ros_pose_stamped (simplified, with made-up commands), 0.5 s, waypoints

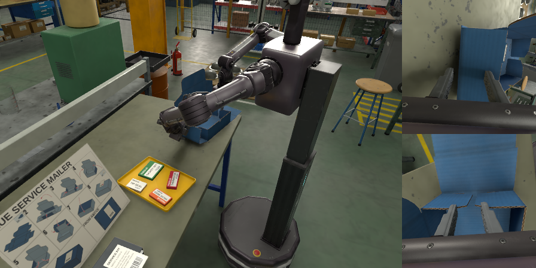R 444 -105 945, 13 0 -99, -99 -2 -13, 38. L 431 235 938, 17 -71 -69, 2 -70 72, 51. Base. Camera -308 1118 1742, 48 -66 -58, -80 -60 3
right_pose: {position: {x: 0.4441, y: -0.1046, z: 0.9448}, orientation: {x: -0.714, y: 0.697, z: -0.047, w: 0.048}}
right_gripper: {position: 0.0383}
left_pose: {position: {x: 0.4307, y: 0.2355, z: 0.9377}, orientation: {x: 0.917, y: 0.042, z: 0.077, w: 0.388}}
left_gripper: {position: 0.0508}
base: {forward: 0.0000, left: 0.0000, turn_left: 0.000}

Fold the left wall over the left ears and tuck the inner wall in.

right_pose: {position: {x: 0.4421, y: -0.1064, z: 0.9363}, orientation: {x: -0.715, y: 0.697, z: -0.043, w: 0.042}}
right_gripper: {position: 0.0392}
left_pose: {position: {x: 0.4321, y: 0.1951, z: 0.9293}, orientation: {x: 0.889, y: 0.092, z: 0.176, w: 0.412}}
left_gripper: {position: 0.0730}
base: {forward: 0.0000, left: 0.0001, turn_left: 0.000}
